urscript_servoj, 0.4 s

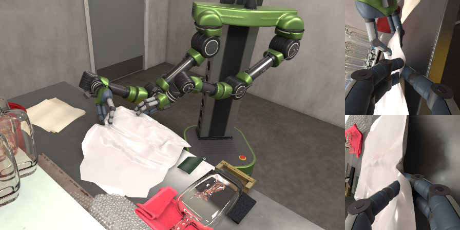R joints 69 44 74 97 -104 94, 491 -692 805, 77 24 -59, -33 -64 -69, 0, tips 0 -8 146, 12 4 148, -12 3 146. L joints -63 56 57 16 -77 6, 429 -569 810, 34 -91 -24, -37 10 -92, 0, tips 0 5 147, 12 -7 148, -12 -5 148. Torso joints 268. Camera 1350 -570 1403, -83 13 -55, 11 99 7
servoj([1.2095, 0.7633, 1.2901, 1.6996, -1.8238, 1.6353]) # right
rq_move(255) # right
set_thumb([0.000, -0.008, 0.146]) # right
set_index([0.012, 0.004, 0.148]) # right
set_middle([-0.012, 0.003, 0.146]) # right
servoj([-1.1051, 0.9786, 0.9952, 0.2708, -1.3450, 0.0985]) # left
rq_move(255) # left
set_thumb([0.000, 0.005, 0.147]) # left
set_index([0.012, -0.007, 0.148]) # left
set_middle([-0.012, -0.005, 0.148]) # left
set_torso([0.268])

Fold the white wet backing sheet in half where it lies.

servoj([1.2213, 0.7598, 1.2958, 1.6905, -1.8066, 1.6365]) # right
set_thumb([0.000, 0.008, 0.139]) # right
set_index([0.012, -0.010, 0.141]) # right
set_middle([-0.012, -0.006, 0.142]) # right
servoj([-1.1101, 0.9962, 0.9585, 0.2690, -1.3263, 0.0980]) # left
set_thumb([0.000, -0.010, 0.139]) # left
set_index([0.012, 0.004, 0.143]) # left
set_middle([-0.012, 0.006, 0.143]) # left
